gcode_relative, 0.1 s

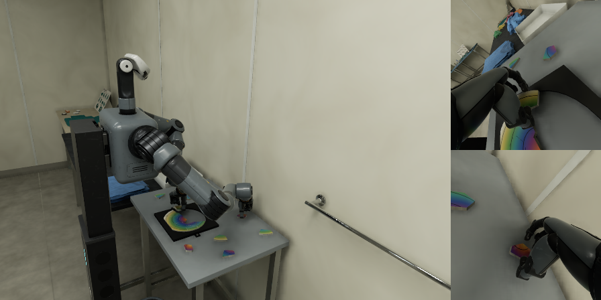R 574 -112 18, 0 1 -100, 74 68 0, 22, tips 17 20 108, 26 73 109, 6 44 75, -13 40 67. L 300 78 32, -1 0 -100, 9 -100 0, 19, tips 16 -21 109, 26 -69 110, 6 -45 64, -14 -43 57. Base. Camera -241 -1179 854, 51 79 -34, 85 -53 4

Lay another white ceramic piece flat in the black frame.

T1 G91 G1 X0.1 Y0.0 Z-0.6 A0.0 B0.0 C0.0 S22.5
T2 G91 G1 X-0.1 Y-0.3 Z-0.1 A0.0 B-0.5 C0.0 S4.1
